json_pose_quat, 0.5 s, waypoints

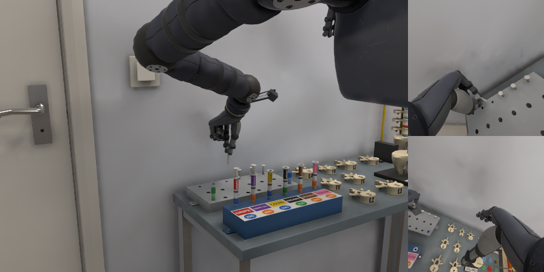R 530 -205 438, 0 0 -100, 100 0 0, 96, tips 15 -12 123, 21 106 124, 4 106 125, -13 107 122, -28 104 102. L 637 84 104, 7 1 -100, -98 -17 -7, 0, tips 15 -35 124, 17 -54 126, 7 -44 66, -10 -42 59, -22 -41 54. Camera -328 466 367, 93 -30 -21, -31 -95 -2
{"right": {"position": [0.530, -0.205, 0.438], "rotation": [0.001, -0.707, -0.707, 0.000], "gripper": 0.096, "thumb": [0.015, -0.012, 0.123], "index": [0.021, 0.106, 0.124], "middle": [0.004, 0.106, 0.125], "ring": [-0.013, 0.107, 0.122], "little": [-0.028, 0.104, 0.102]}, "left": {"position": [0.637, 0.084, 0.104], "rotation": [0.024, -0.764, 0.645, -0.022], "gripper": 0.000, "thumb": [0.015, -0.035, 0.124], "index": [0.017, -0.054, 0.126], "middle": [0.007, -0.044, 0.066], "ring": [-0.010, -0.042, 0.059], "little": [-0.022, -0.041, 0.054]}}

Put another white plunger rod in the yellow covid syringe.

{"left": {"position": [0.549, 0.070, 0.160], "rotation": [0.023, -0.764, 0.645, -0.021], "thumb": [0.016, -0.041, 0.123], "index": [0.017, -0.048, 0.124], "ring": [-0.011, -0.042, 0.059], "little": [-0.021, -0.041, 0.054]}}
